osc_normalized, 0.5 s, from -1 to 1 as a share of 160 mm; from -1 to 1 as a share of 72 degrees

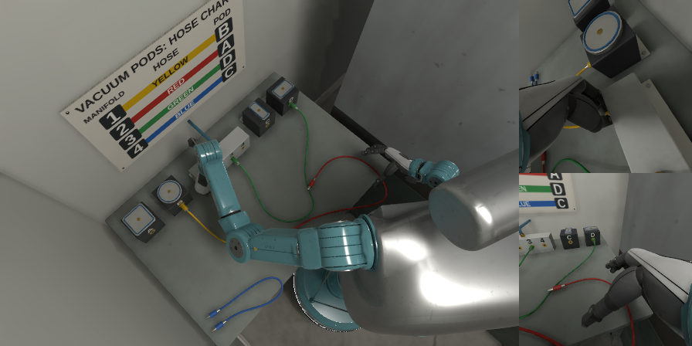R 322 13 132, -6 63 -77, 100 8 -1, 96, tips 15 -12 123, 21 106 124, 4 106 125. L 352 546 52, 30 -26 -92, 76 -52 40, 7, tips 10 -36 123, 21 -58 126, 5 -58 126. Base. Camera -51 426 1181, 35 -4 -94, -10 -100 1

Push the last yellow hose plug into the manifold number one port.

[0.000, 0.000, 0.000, 0.000, 0.000, 0.000, -1.00, 0.000, 0.000, 0.000, 0.000, 0.000, 0.000, 0.000, 0.000, 0.000, -0.037, -0.005, -0.011, 0.000, 0.000, 0.000, 1.00, 0.000, 0.000, 0.000, 0.000, 0.000, 0.000, 0.000, 0.000, 0.000, 0.000, 0.000, 0.000]
